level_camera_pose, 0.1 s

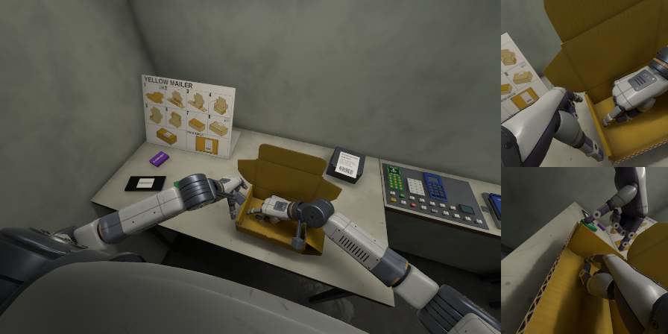R 55 679 287, -20 98 10, -87 -22 43, 0, tips 33 78 95, 29 113 120, 5 40 64, -10 37 58, -22 37 55. L -37 584 314, 23 97 -8, -32 0 -95, 71, tips 16 12 123, 15 -104 124, 6 -44 74, -10 -40 66, -21 -39 60. Head 18 52. Camera 1534, 0 79 62, 100 0 0
R514670322480598510413478543000t500500500i500500500m500500500r500500500l500500500 L491646328523597492468500405071t500500500i500500500m500500500r500500500l500500500 E500500

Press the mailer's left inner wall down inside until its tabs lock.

R514670322481598509412479543000t500501500i500496501l501500500 L494644327507600497468499405070i500499500
